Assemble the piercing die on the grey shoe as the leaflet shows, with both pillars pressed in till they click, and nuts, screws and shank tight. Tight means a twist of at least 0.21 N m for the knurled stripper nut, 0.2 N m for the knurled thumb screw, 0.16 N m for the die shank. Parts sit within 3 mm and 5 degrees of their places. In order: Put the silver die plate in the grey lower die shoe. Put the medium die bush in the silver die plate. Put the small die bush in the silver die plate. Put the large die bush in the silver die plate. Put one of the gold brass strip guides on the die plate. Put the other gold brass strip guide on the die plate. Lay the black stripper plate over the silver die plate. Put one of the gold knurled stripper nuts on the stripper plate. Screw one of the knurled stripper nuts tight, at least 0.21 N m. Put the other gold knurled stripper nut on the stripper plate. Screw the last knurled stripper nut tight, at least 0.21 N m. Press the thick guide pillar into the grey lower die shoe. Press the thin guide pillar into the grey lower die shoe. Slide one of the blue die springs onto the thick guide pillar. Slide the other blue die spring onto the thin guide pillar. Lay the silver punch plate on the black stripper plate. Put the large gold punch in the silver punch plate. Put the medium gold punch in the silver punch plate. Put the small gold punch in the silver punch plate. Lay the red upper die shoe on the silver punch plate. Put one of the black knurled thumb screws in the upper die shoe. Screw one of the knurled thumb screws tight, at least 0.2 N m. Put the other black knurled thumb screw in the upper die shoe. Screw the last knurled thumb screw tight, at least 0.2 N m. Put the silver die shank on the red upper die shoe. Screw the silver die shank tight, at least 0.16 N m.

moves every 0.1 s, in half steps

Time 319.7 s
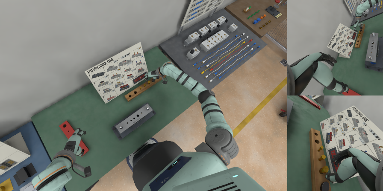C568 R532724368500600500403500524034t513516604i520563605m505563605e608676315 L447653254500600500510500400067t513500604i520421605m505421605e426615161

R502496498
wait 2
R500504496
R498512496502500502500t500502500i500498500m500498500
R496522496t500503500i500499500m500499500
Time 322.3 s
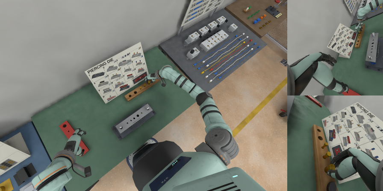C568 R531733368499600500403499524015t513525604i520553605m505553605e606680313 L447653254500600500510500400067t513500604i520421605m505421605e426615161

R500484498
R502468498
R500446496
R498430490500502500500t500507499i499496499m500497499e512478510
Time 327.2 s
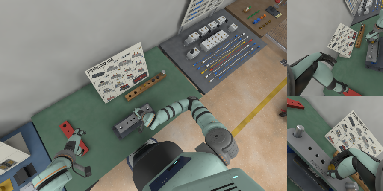C568 R508719298500600501441499581016t512524605i520552606m505553606e589687310 L447653254500600500510500401067t513500604i520421605m505421605e425615161

hold
R502496498t500499500i500502500m500502500
Rt500498500i500503500m500503500
Rt500495500i500506500m500505500
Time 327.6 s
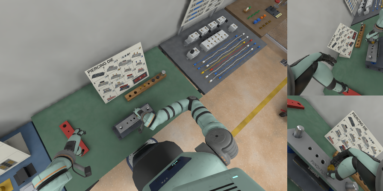C568 R508718298500600501441499581020t512522605i520555606m505556606e589687310 L447653254500600500510500401067t513500604i520421605m505421605e425615161

Ri500506500m500505500
hold
hold
hold
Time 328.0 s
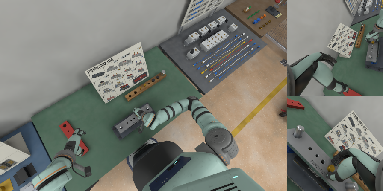C568 R508718298500600501441499581029t512518605i520560606m506560606e589687310 L447653254500600500510500401067t513500604i520421605m505421605e425615161

R504480502m500501500
R506462510500498500500i500501500
R512458538500488500500
R517464568500478500500
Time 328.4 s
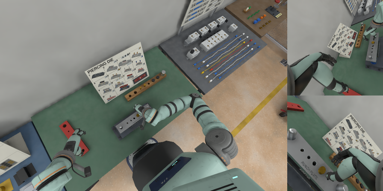C568 R509712304500600501436499577030t512518605i520561606m506561606e591683313 L447653254500600500510500401067t513500604i520421605m505421605e425615161

R523476588498472500500
R527486598498468500500
R527494600500468502500
R527500600500468502500
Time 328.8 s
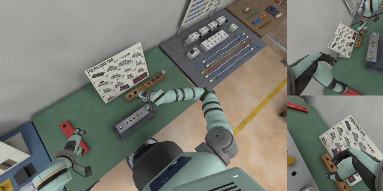C568 R514710326500600500420500559030t512518605i520561606m506561606e606672318 L447653255500600500510500401067t513500604i520421605m505421605e425615161

R525506598500468500500
R525512598500468502500
R525518600502470502500
R525526596502470502500
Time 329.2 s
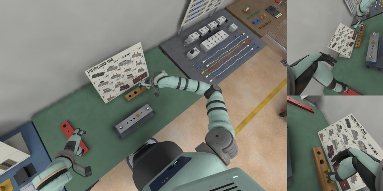C568 R519714348500600500408500539030t512518605i520561606m506561606e612666319 L447653254500600500510500401067t513500604i520421605m505421605e425615161

R523536584502472500500
R519542572502476500500
R512542544502484500500
R506534520
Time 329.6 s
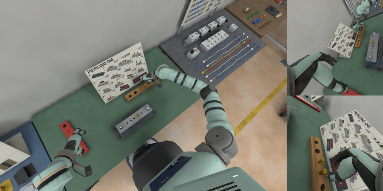C568 R522723361500600500403500525030t512518605i520561606m506561606e607668319 L447653255500600500510500401067t513500604i520421605m505421605e425615161

R504518504502498500500
hold
hold
hold
hold
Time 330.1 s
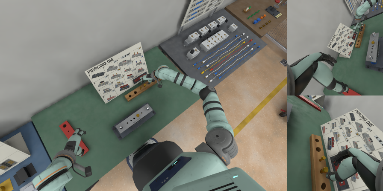C568 R523725362500600500403499524030t512518605i520561606m506561606e607670319 L447653255500600500510500401067t513500604i520421605m505421605e425614161

hold
R498496498
hold
hold
hold
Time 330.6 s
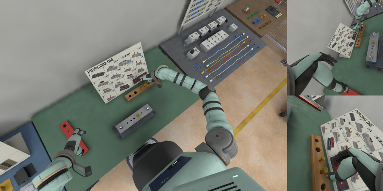C568 R522724362500600500403499524030t512518605i520561606m506561606e606670319 L447653255500600500510500401067t513500604i520421605m505421605e425615161

R500506498
R500516498t500503500i500496500m500497500
R500524498t501506499i499496499m500497499
R500528498t500503500m500497500
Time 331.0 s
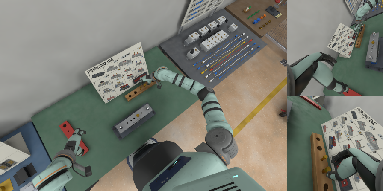C568 R522729362500600500403500524024t513521605i520558605m505558605e605672318 L447653255500600500510500401067t513500604i520421605m505421605e425615161

R502524498i500499500
R502516498500500500500
R502508498
hold
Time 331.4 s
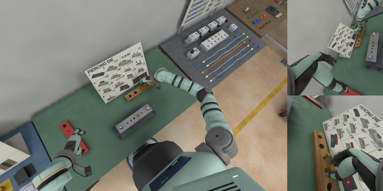C568 R522733362500600500403500524023t512521605i520558606m505557606e604674317 L447653255500600500510500401067t513500604i520421605m505421605e425615161

hold
Rt500504500i500496500m500497500
Rt500506500i500494500m500494500
Rt500506500i500493500
Rt500506500i500493500m500494500
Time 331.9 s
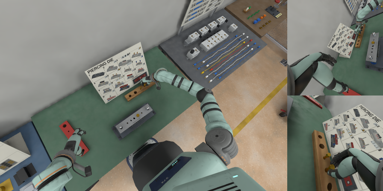C568 R522733362500600500403500524013t513526605i520552606m505552606e604674317 L447653255500600500510500401067t513500604i520421605m505421605e425615161

Rt500506500i500493500m500494500
Rt500503499i500498499m500498499
Rt501508497i499497498m500498498
Rt501511496i499497498m500497497
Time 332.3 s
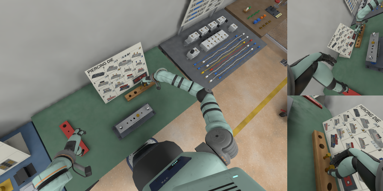C568 R522733362500600500403500524010t513527605i520550606m506551605e604674317 L447653255500600500510500401067t513500604i520421605m505421605e425615161

hold
Ri499495498m499495498
hold
hold
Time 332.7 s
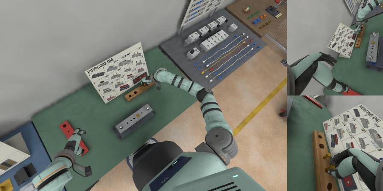C568 R522733362500600500403500524010t513528605i520550605m505551605e604674317 L447653255500600500510500401067t513500604i520421605m505421605e425615161

R500482498
R500466498
R502448496
R500432490500502500500
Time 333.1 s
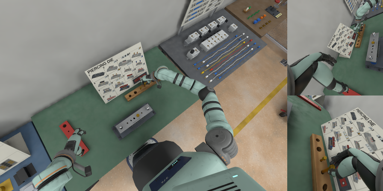C568 R522725361500600500403500524010t513528605i520550605m505551605e606671318 L447653255500600500510500401067t513500604i520421605m505421605e425615161

R492422470500508500500
R486422448498516500500
R481434430498520500500
R477446418500524500500
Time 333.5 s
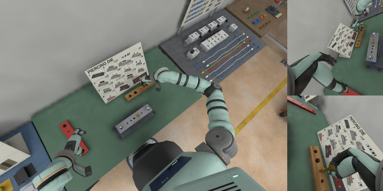C568 R518710349500600500407500536009t513528605i520550605m505551605e611663320 L447653255500600500510500401067t513500604i520421605m505421605e425614161

R473456410500526500500
R473464408498526500500
R473472406498526500500
R473478406498528500500
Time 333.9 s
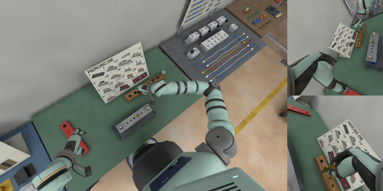C568 R512703329500600501416500554009t513528605i520550605m505551605e608662322 L447653255500600500510500401067t513500604i520421605m505421605e425615161

R471480404498528500500
R473486402498528500500
R473492404500530500500
R473498406500528498500
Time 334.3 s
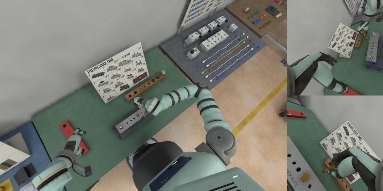C568 R506701308499600500430499572009t513528605i520550605m505551605e593666322 L447653254500600500510500401067t513500604i520421605m505421605e425615161

R475508414500524498500
R479514430500522500500e424528481
R488520454500516500500
R496520476
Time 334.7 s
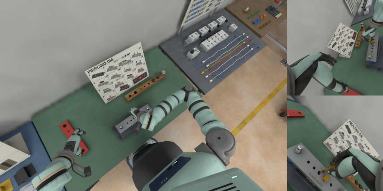C568 R502705295500600501440500580009t513528605i520550605m505551605e577671319 L447653254500600500510500401067t513500604i520421605m505421605e425615161

R502510490498502500500
R504502496
hold
hold
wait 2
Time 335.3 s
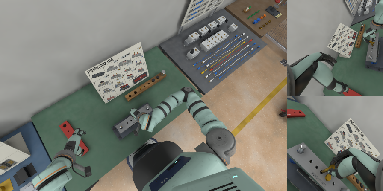C568 R502706294500600500441500581009t513528605i520550605m505551605e576672318 L447653254500600500510500401067t513500604i520421605m505421605e425615161

R504498500
hold
hold
R504496500
hold
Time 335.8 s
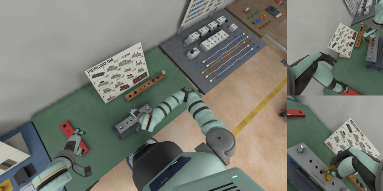C568 R502706294500600500441500581009t513528605i520550605m505551605e577672318 L447653254500600500510500401067t513500604i520421605m505421605e425615161

hold
R502502500
R502508500
R502510500
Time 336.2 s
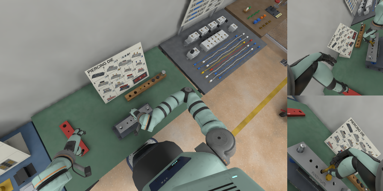C568 R502708294500600500441500581009t513528605i520550605m505551605e577673318 L447653254500600500510500401067t513500604i520421605m505421605e425615161

R502512498
R502522498
R502530498
R502532498
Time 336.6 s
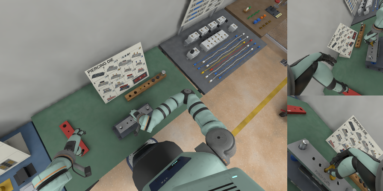C568 R502714294500600500441500581009t513528605i520550605m505551605e578676317 L447653254500600500510500401067t513500604i520421605m505421605e425615161

R502528498
R504522498
R504516498
R502506500
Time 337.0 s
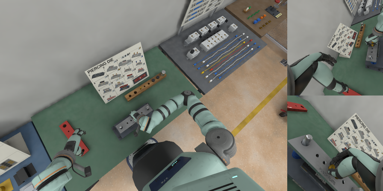C568 R502719294500600500441500581009t513528605i520550605m505551605e579679315 L447653254500600500510500401067t513500604i520421605m505421605e425615161

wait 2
Rt500507498i499496499m500496499
Rt500502500i500499500m500499500
R502496500t500499500i500501500m500501500
Rt500499500i500501500m500502500
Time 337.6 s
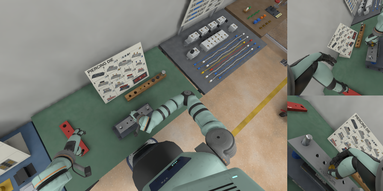C568 R502718294500600500441500581011t512526605i521550605m505551606e579679315 L447653254500600500510500401067t513500604i520421605m505421605e425615161

Rt500499500i500502500m500502500
Rt500498500i500503500m500503500
Rt500495500i500506500m500506500
Ri500506500m500505500
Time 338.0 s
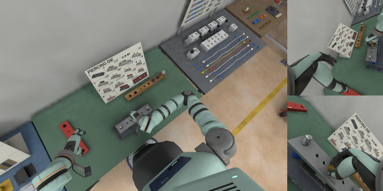C568 R502718294500600500441500581017t512524605i521554605m505555605e579679315 L447653254500600500510500401067t513500604i520421605m505421605e425615161

hold
hold
R504480500i499501500
R506462508502502500500t500498500i499502500m500502500
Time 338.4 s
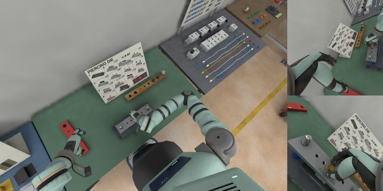C568 R502717294500600500441500581024t512521605i520558605m505558606e579678315 L447653254500600500510500401067t513500604i520421605m505421605e425615161

R510460536502506500500
R515464566500512500500i500501500
R521474586500514500500
R523486596500516500500
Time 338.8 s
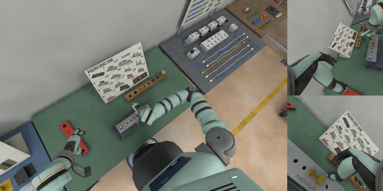C568 R504710307500600500447500585028t512519605i520559605m505560606e585672319 L447653254500600500510500401067t513500604i520421605m505421605e425615161

R525496598500516500500e542472514
R523500598502516502500
R523504596502516502500
R523512596502516500500
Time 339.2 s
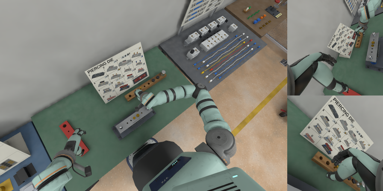C568 R509710329500600500458500591028t512519605i520559605m505560606e593667322 L447653254500600500510500401067t513500604i520421605m505421605e425615161

R521518596502516500500
R521526592500516502500
R521536582500514502500
R517542570502512500500
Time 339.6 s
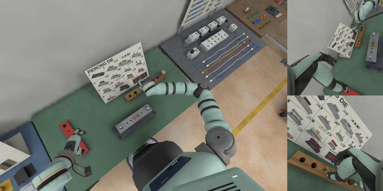C568 R513717349500600499469501595028t512519605i520559605m505560606e596667322 L447653255500600500510500401067t513500604i520421605m505421605e425615161

R510540542502508500500
R506534518
R502518504
R502504498
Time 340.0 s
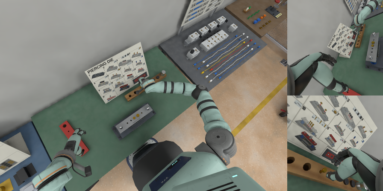C568 R515724356500600500472500596028t512519605i520559605m505560606e595670321 L447653255500600500510500401067t513500604i520421605m505421605e425615161

hold
hold
hold
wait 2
R500496498
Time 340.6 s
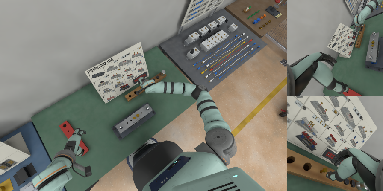C568 R515724356500600500472500596028t512519605i520559605m505560606e595670320 L447653255500600500510500401067t513500604i520421605m505421605e425615161

hold
hold
hold
R500506500
R500516500t501504500i500497500m500497500
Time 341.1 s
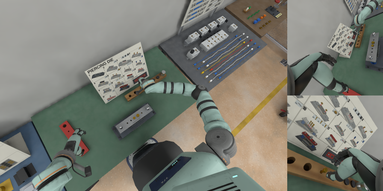C568 R514725356500600500472500596028t512519605i520559605m505560606e594671320 L447653254500600500510500401067t513500604i520421605m505421605e425615161

R500526498t501505499i500498500m500498499
R500530498t501509498i500497499m500496499
R502526498t500501500i500499500m500499500
R504518498t500503500i500498500m500498500
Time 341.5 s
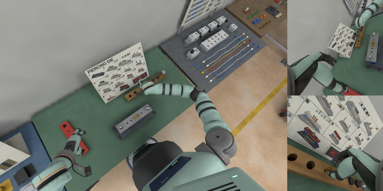C568 R514731356500600500472500596018t513526604i520556605m505557605e593673319 L447653255500600500510500401067t513500604i520421605m505421605e425615161

R502508498t500505499i500497500m500497499e496500500
Rt500500499i500499500m500499500e496496502
Rt500497500
Rt500499501i500498500m501499501
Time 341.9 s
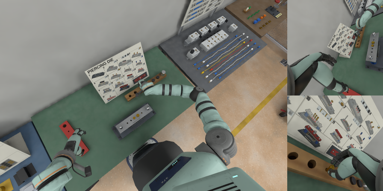C568 R514733356500600500472500596016t513526603i520555605m505555605e593673319 L447653254500600500510500401067t513500604i520421605m505421605e425615161

Rt500501501i500496500m501496500
Rt500503500m500495500
Rt500504500i500496500m500495500
Rt500504500i500496500m500495500
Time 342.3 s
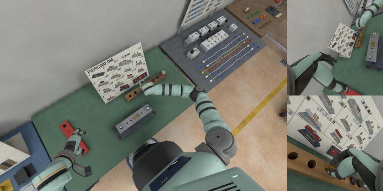C568 R514733356500600500472500596011t513528604i520551605m505551605e593673319 L447653254500600500510500401067t513500604i520421605m505421605e425615161

Ri500495500m500495500
Rt500501500i500499500m500499500
Rt500505498i499499499m500499499
Rt501509497i499498499m500498498
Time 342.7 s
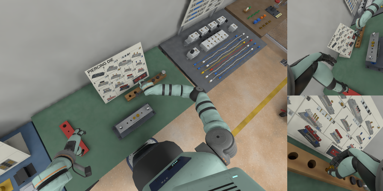C568 R514733356500600500472500596009t513528605i520549605m506549606e593673319 L447653254500600500510500401067t513500604i520421605m505421605e425615161

hold
Ri499496499m499495498
Ri499495498
hold
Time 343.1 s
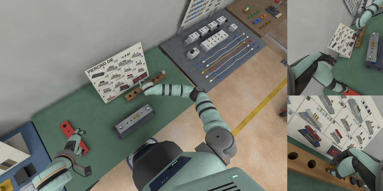C568 R514733356500600500472500596007t513529604i520550605m505549605e593673319 L447653255500600500510500401067t513500604i520421605m505421605e425615161

R502494500
R502484500
R502468498
R502448496
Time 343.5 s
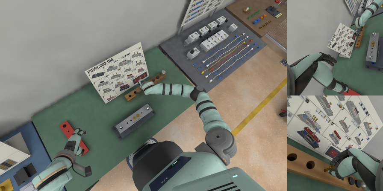C568 R514730356500600500472500596007t513529604i520549605m505548605e594672319 L447653255500600500510500401067t513500604i520421605m505421605e425615161

R500434492500498500500
R492426470500488500500
R488424448500478500500
R485434434500470500500t499508498i500496499m500497499
